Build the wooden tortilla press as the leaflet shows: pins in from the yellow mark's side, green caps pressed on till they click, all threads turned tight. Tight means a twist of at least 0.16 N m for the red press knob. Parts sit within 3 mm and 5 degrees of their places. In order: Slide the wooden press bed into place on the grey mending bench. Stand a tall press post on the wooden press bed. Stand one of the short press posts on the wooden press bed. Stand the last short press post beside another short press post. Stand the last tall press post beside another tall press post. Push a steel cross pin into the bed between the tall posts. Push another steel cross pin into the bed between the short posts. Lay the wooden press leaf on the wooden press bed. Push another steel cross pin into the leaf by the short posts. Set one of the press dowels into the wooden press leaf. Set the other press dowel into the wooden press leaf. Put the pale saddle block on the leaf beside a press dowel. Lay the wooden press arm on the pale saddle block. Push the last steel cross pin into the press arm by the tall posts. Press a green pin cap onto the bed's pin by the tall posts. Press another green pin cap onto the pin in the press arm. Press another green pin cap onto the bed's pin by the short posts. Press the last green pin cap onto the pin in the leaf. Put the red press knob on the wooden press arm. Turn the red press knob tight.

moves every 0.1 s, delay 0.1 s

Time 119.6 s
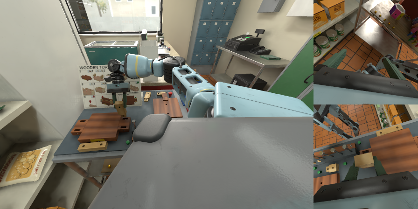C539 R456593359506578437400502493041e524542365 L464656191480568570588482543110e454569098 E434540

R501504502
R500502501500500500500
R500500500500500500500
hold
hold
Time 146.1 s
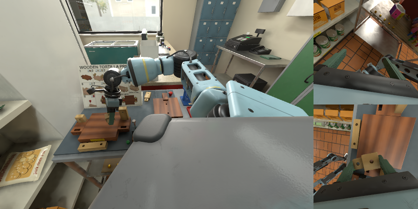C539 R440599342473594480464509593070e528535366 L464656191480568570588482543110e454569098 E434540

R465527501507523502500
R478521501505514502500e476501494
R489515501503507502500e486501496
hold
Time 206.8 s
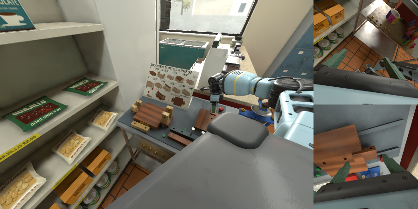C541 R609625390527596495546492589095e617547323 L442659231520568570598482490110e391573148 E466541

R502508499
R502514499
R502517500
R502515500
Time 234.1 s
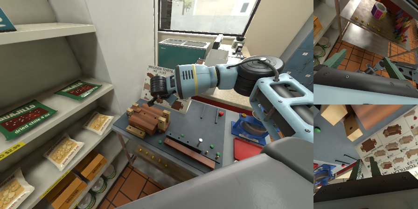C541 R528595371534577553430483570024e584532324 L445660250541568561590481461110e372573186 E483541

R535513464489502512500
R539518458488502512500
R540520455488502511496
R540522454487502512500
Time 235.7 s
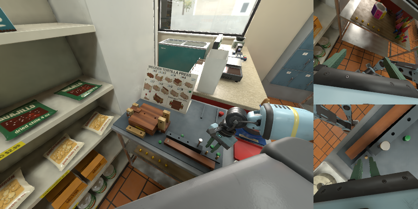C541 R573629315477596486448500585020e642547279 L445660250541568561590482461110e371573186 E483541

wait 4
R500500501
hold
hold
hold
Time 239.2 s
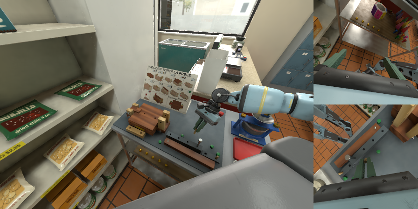C541 R553615340459586471449505586008e627545302 L445660250541568561590482461110e371573187 E483541

R451481531498498501500e458496537
R449483531
R446488532501499500500
R446495531502499498500
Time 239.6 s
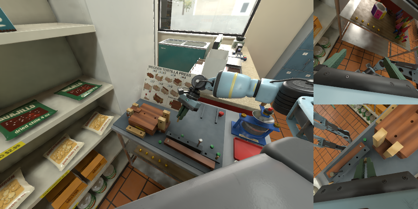C541 R530608353459586469447506585008e606544317 L445660250541568561590482461110e371573186 E483541

R446503530505500495500
R450511529508500491500
R457521524511500488500
R467529517513500487500e452499508
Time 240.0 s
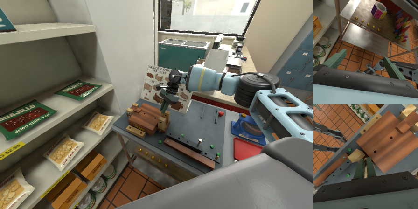C541 R508612365470593477447504585008e580544326 L445660250541568561590482461110e371573186 E483541

R480527510510501491500e469501503
R492519504505501496500
R499509501
hold
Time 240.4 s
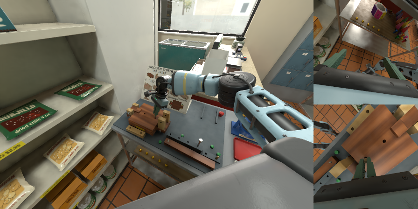C541 R503620368478597486448500585008e571545327 L445660250541568561590482461110e371573186 E483541

R500500500
hold
hold
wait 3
R500501499501500499500
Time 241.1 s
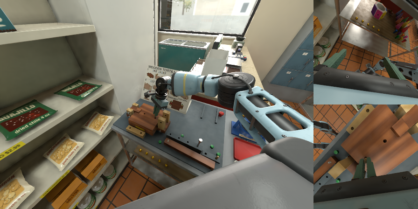C541 R503620368478597486448500585008e571545327 L445660250541568561590482461110e371573186 E483541

R500503499
R500505499
R500506499
R500505500
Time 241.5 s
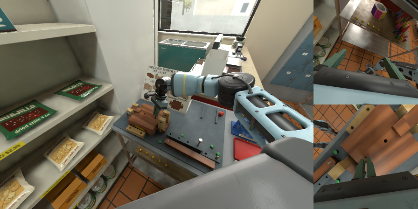C541 R503622368479597487448500585008e571546327 L445660250541568561590482461110e371573186 E483541

R500503500
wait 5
R500501499
hold
hold
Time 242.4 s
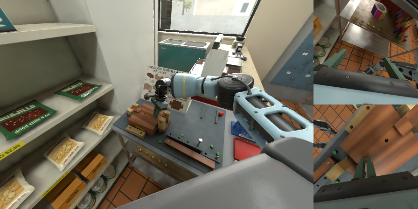C541 R503623368479597488448499585008e571546327 L445660250541568561590482461110e371573186 E483541

R500505499
R500509499500500500510
R500509500500500500507
hold
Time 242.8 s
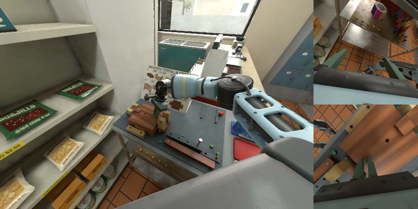C541 R503625367479597487448500585015e570548327 L445660250541568561590481461110e371573186 E483541

hold
R500498500
R500495500
R500490500500500499500
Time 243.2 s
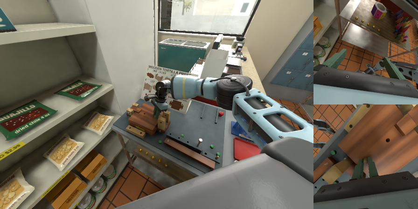C541 R503624367479597487448499585015e570547327 L445660250541568561590482461110e371573186 E483541

R500487500503500494500
R500488500506500489500
R499492499508500487500
R499497500509500486500
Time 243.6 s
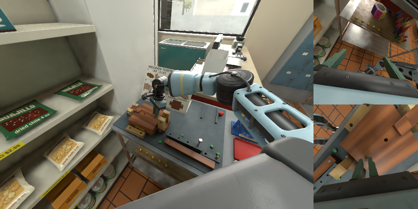C541 R503620367492600495448500585015e567541327 L445660250541568561590482461110e371573186 E483541

R500499500506500491500
R500500500502500497500
hold
R500500500500500500485
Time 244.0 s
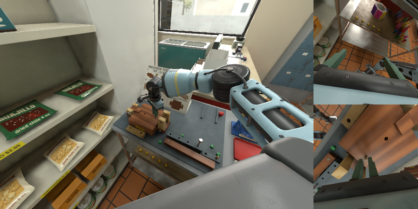C541 R502619367500600501448500585015e563539327 L445660250541568561590482461110e371573186 E483541

R500500500
hold
hold
hold
R500503500
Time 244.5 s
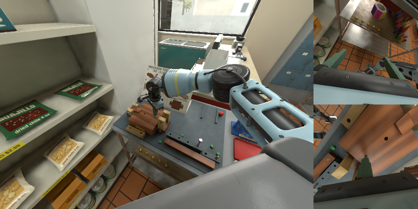C541 R502619367500600501448499585000e563539327 L445660250541568561590482461110e371573186 E483541

R500507500
R500508500
R500510500
R500510499
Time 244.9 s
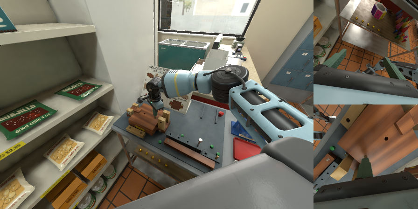C541 R502621368500600501448499585000e563540327 L445660250541568561590482461110e371573187 E483541

hold
hold
hold
R501510500
R502513500
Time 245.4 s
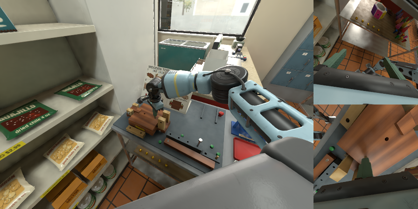C541 R502621368500600501448499585000e563541327 L445660250541568561590481461110e371573187 E483541

R502515499
R502515499
hold
hold
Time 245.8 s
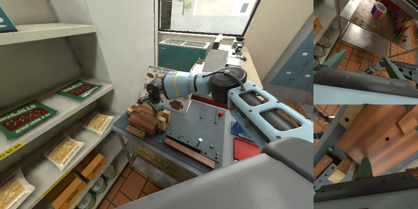C540 R502623368499600501448498585000e563541327 L445660250541568561590482461110e371573187 E483541

R502514499
hold
R502513499
R502507499
R503498499499501499500
R508482498498505499500
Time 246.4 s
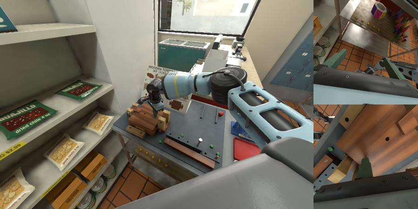C541 R503622368500600501448499585000e563541327 L445660250541568561590481461110e371573186 E483541

R514466497497512499500e514476498
R525460492495521499500
R535464486493529498526
R543478477491533497500
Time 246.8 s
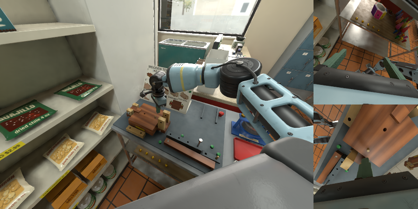C541 R511609365501600495470505595000e574530326 L445659250541568561590482461110e371573187 E483541

R548492468490535496500
R551503466491535494500
R551507467491534493500e544495486
R551510468491534492500e542497484
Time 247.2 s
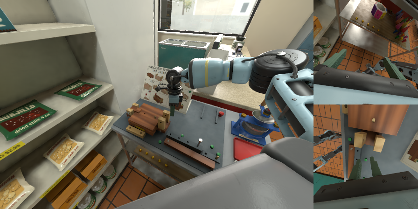C541 R532605352501598482523518596026e595527320 L445659250541568561590482461110e371573186 E483541

R550510467491534491500e544506481
R551510465491534490500e546513478
R551511464491533489500e546517474
R551514463491533487500e543520472
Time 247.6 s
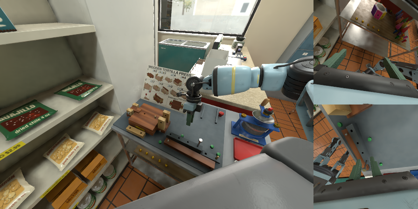C541 R555610337501595468570522568026e616531310 L445659250541568561590481461110e371573186 E483541

R550515464491532486500e540520469
R546521462491531485500e533520470
R541524462492530485500e529521470
R531526469494523488500
